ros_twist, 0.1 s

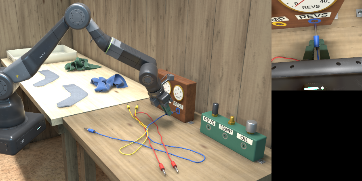R 738 233 915, 34 37 -86, 73 -68 0, 12. Base. Camera 923 -1043 1474, -24 91 -34, 97 26 0

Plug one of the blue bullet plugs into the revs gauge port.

twist: {linear: {x: 0.042, y: 0.039, z: -0.005}, angular: {x: 0.00, y: 0.00, z: 0.00}}
gripper: {position: 0.000}
cmd_vel: {linear: {x: 0.000, y: 0.000}, angular: {z: 0.00}}
